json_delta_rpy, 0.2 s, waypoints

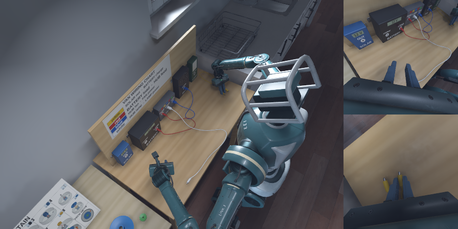R 431 -404 15, -39 16 -91, 40 92 -1, 12. L 394 323 217, 45 -50 -74, -76 -66 -1, 25. Base. Camera 6 647 1314, 39 -44 -81, -81 -58 -7

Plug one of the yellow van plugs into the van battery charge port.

{"right": {"position": {"x": 0.9, "y": 6.8, "z": 20.0}, "rotation": {"roll": 0.0, "pitch": 0.0, "yaw": -2.5}, "grip": 0.00}, "left": {"position": {"x": 0.0, "y": -0.1, "z": 0.1}}}
